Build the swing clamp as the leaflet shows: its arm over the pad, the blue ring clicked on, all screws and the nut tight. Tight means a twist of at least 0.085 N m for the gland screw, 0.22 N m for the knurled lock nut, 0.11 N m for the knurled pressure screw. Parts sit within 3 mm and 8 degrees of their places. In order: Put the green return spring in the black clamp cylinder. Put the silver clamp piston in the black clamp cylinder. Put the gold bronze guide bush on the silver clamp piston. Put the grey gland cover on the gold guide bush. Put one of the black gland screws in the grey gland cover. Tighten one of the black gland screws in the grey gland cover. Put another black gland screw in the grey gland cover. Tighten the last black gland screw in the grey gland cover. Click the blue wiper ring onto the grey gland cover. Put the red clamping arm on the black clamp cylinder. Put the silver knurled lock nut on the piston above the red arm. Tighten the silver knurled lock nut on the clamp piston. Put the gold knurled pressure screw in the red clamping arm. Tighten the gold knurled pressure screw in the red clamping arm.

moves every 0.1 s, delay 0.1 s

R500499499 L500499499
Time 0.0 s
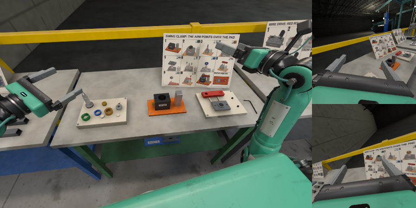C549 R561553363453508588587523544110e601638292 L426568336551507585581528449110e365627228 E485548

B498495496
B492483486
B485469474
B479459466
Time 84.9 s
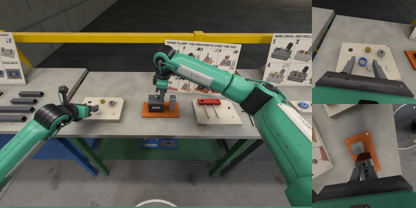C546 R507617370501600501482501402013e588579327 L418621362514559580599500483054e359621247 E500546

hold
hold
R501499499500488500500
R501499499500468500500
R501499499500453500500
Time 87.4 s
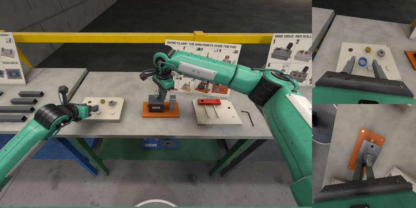C546 R507617370501600501432500573013e590567328 L418621362514559580599500483054e359621247 E500546

R501500499500446500500
R501501499500458500500
R501500499500479500500
hold
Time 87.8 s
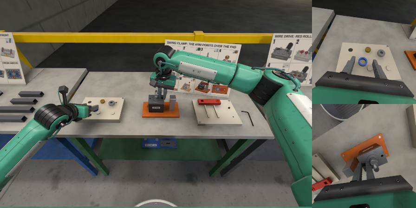C546 R507618370501600501403500526013e590567328 L418621362514559580599500483054e359621247 E500546

hold
R501500499500500500487
hold
hold
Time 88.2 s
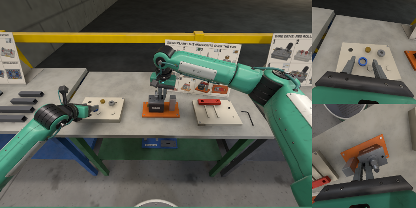C546 R507618370501600500403501524009e590567328 L418621362514559580599500483054e359621247 E500546

hold
R500500499500504500500
R500500499500522500500
R500500499500541501500
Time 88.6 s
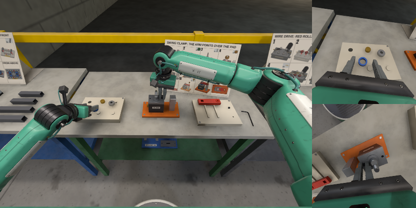C546 R507618370501600500407501536009e590567328 L418621362513559580599500483054e359621247 E500546

R500500499500551501500
R500500499500553500500
R500500499500554500500
R500500499500554501500
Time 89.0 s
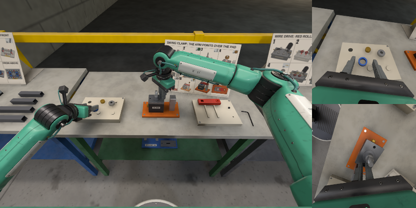C546 R507618370501600500457500590009e590568328 L418621362513559580599500483054e359621247 E500546

R500500499500553501500
R501500499500553500500
R501500499500553500500
R501500499500553500500
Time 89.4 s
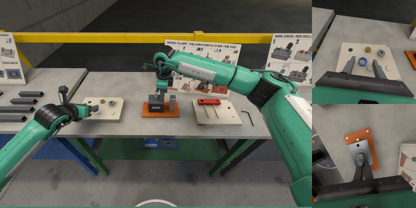C546 R507618370501600500522500598009e590569328 L418621362514559580599500483054e359621247 E500546

R501500499500554500500
R500500499500554500500
R500500499500554500500
R500500499500553501500
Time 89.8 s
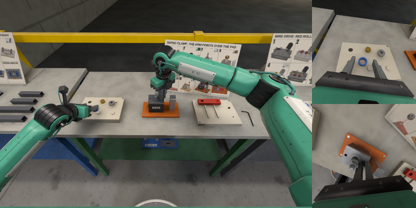C546 R507618370501600500589499545009e589571328 L418621362513559580599500483054e359621247 E500546

R501500499500552501500e499510499
R501500499500552500500
R501500499500553500500
R500500499500553500500
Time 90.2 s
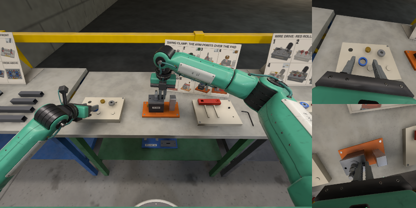C546 R507618370501600500596499471008e589574327 L418621362514559580599500483054e359621247 E500546

R501500499500554500500
R501500499500553500500
R501500499500554500500
R501500499500554501500
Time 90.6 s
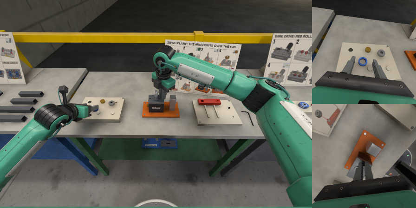C546 R507618370501600500548500412008e589576327 L418621362514559579599500483054e359621247 E500546

R501500499500554500500
R501500499500550500500
R501500499500532500500
R501500499500512500500
